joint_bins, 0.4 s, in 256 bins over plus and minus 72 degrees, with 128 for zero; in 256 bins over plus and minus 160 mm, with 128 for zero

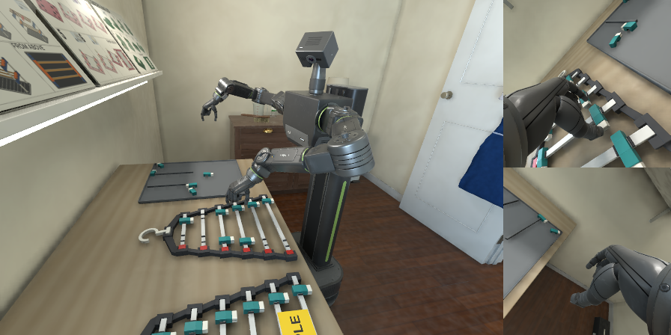R joints 144 93 -128 124 70 -79 47, 440 -403 223, 0 0 -100, 96 -26 0, 36, tips 13 6 105, 12 72 106, 5 36 62, -8 34 56, -18 33 50. L joints 93 58 -119 130 31 -59 85, 457 177 44, 5 0 -100, -99 15 -5, 36, tips 13 -6 104, 12 -72 105, 5 -36 62, -8 -33 55, -18 -33 50. Torso joints 690. Base. Camera 674 857 523, -33 -84 -42, -94 35 4

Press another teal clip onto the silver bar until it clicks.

128 128 128 128 128 128 128 114 128 128 128 128 128 128 128 128 128 128 128 128 128 128 128 127 123 129 120 122 132 131 113 128 128 128 128 128 128 128 128 128 128 128 128 128 128 128 128 128 128 128
